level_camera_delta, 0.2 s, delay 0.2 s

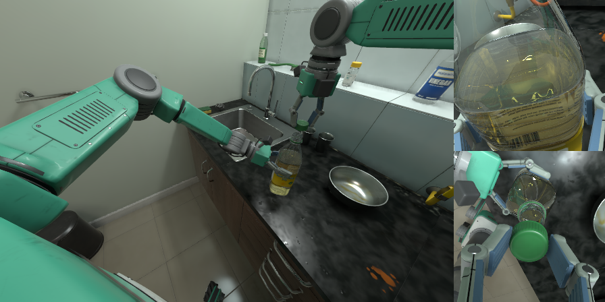R 218 218 388, 0 100 0, 100 0 -4, 36. L 226 400 390, 92 26 -29, -30 0 -95, 78. Base. Camera 539, 0 65 76, 100 0 0

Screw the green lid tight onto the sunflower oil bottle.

R501505502500500500490 L501501500500500500495 B500500500
